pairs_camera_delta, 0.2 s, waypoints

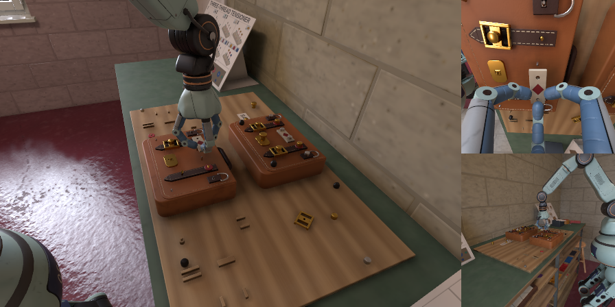R -67 -12 646, 1 86 51, 99 5 -10, 18, tips 0 -20 132, 16 9 132, -12 6 130. Base. Camera 503, 3 -78 -63

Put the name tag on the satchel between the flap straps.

position x=-1 y=-2 z=+0 rotation rx=+0.2 ry=+0.2 rz=+0.3 grip=-14 thumb thumb_x=+0 thumb_y=+3 thumb_z=-2 index index_x=-3 index_y=-5 index_z=-3 middle middle_x=+0 middle_y=+0 middle_z=+0 | base forward=+0 left=+0 turn_left=+0.0
